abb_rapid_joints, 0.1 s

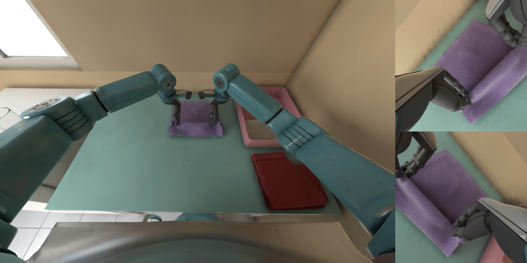R joints 65 11 -54 73 43 -97 40, 537 -80 862, -47 -5 -88, 88 8 -47, 0, tips 16 36 126, 23 51 126, 4 51 125. L joints 78 21 -78 76 64 -84 51, 535 97 861, -47 3 -88, -88 5 47, 2, tips 17 -34 125, 20 -51 126, 4 -50 125. Torso joints 289. Base. Head 0 55. Camera 147 0 1334, 57 0 -82, 0 -100 0
T_ROB_R: MoveAbsJ [64.9,11.2,-53.9,72.7,43.3,-96.6,39.7], vmax, fine, tool0;
T_ROB_R: g_MoveTo 0.1;
T_ROB_R: Set_thumb [16.3,36.0,125.8];
T_ROB_R: Set_index [22.5,51.3,125.9];
T_ROB_R: Set_middle [3.6,50.9,125.5];
T_ROB_L: MoveAbsJ [78.2,20.6,-78.4,75.8,64.0,-83.8,50.6], vmax, fine, tool0;
T_ROB_L: g_MoveTo 1.8;
T_ROB_L: Set_thumb [17.3,-33.6,125.1];
T_ROB_L: Set_index [20.5,-50.8,125.5];
T_ROB_L: Set_middle [4.2,-50.0,124.6];
Set_torso [289.3];
Set_base [0.0,0.0,0.0];
Set_head [0.0,54.9];

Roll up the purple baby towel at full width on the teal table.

T_ROB_R: MoveAbsJ [65.1,10.4,-54.5,68.4,43.3,-93.7,37.7], vmax, fine, tool0;
T_ROB_R: g_MoveTo 0.0;
T_ROB_R: Set_thumb [16.6,58.0,117.8];
T_ROB_R: Set_index [19.6,39.4,120.2];
T_ROB_R: Set_middle [4.2,44.9,122.1];
T_ROB_L: MoveAbsJ [77.5,19.1,-78.7,71.7,63.4,-82.1,48.4], vmax, fine, tool0;
T_ROB_L: g_MoveTo 0.0;
T_ROB_L: Set_thumb [17.3,-53.7,118.0];
T_ROB_L: Set_index [19.8,-40.5,121.4];
T_ROB_L: Set_middle [4.3,-45.3,122.6];
Set_base [0.0,0.1,0.0];
